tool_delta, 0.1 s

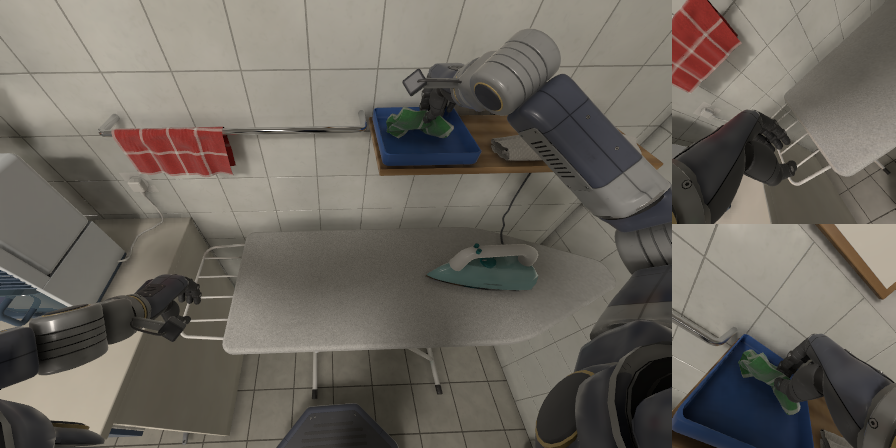R 185 273 520, -1 92 40, -3 -40 92, 0, tips 15 38 124, 21 52 126, 4 54 126, -13 47 121, -27 49 109. L -311 553 226, 0 100 3, -7 3 -100, 26, tips 15 -26 124, 21 -67 125, 4 -68 125, -12 -68 121, -28 -70 109. Base. Camera 1584, 0 77 64, 100 0 0

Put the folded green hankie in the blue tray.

R500487504503500500499t502515495i499491496m499496498r500501500l500499500 L500500500500500500499t501501500i500500501m500500500r500501501l501501500 B500500500
